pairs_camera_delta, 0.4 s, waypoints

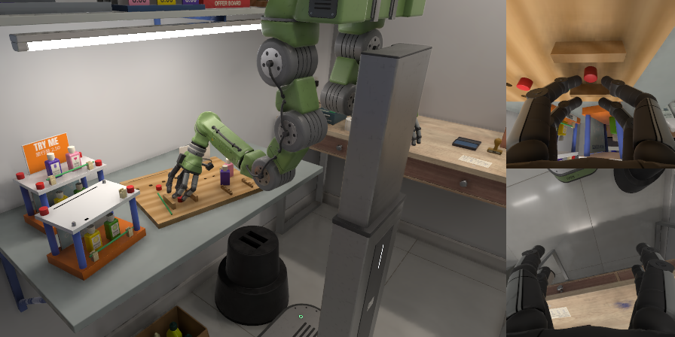R 631 -137 1578, -2 90 43, -60 -36 72, 126, tips 18 -74 147, 18 74 147, -18 74 147, -18 -74 147. L -257 84 1244, -43 90 12, 57 37 -73, 27, tips 19 22 146, 18 -20 146, -18 -21 146, -18 21 146. Base. Camera 677, 2 -90 -44

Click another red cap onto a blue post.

R: position x=+0 y=+0 z=+0 middle middle_x=+0 middle_y=+0 middle_z=+0 ring ring_x=+0 ring_y=+0 ring_z=+0 | L: position x=-1 y=+8 z=+3 rotation rx=+0.1 ry=+0.0 rz=+0.0 grip=+3 thumb thumb_x=+0 thumb_y=+1 thumb_z=+0 index index_x=+0 index_y=-2 index_z=+1 middle middle_x=+0 middle_y=-2 middle_z=+1 ring ring_x=+0 ring_y=+3 ring_z=+1 | base forward=+0 left=+0 turn_left=+0.0
